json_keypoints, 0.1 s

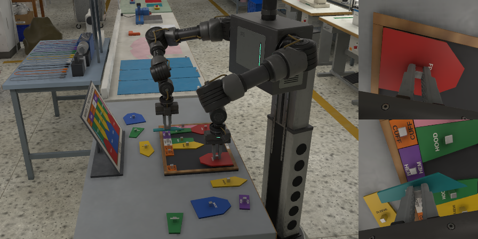R 421 -260 73, 0 0 -100, -95 31 0, 12. L 312 56 42, 0 0 -100, 95 -31 0, 12. Base. Camera 1076 1433 955, -35 -83 -42, -92 40 -2
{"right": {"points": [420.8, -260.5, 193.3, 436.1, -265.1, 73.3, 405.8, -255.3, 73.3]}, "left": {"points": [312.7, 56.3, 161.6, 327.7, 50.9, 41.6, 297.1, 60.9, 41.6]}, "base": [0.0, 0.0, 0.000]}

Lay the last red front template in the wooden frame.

{"right": {"points": [420.7, -260.7, 193.4, 430.3, -263.4, 73.4, 411.3, -257.3, 73.4]}, "left": {"points": [311.6, 55.6, 159.5, 320.8, 52.1, 39.5, 301.8, 58.4, 39.5]}}
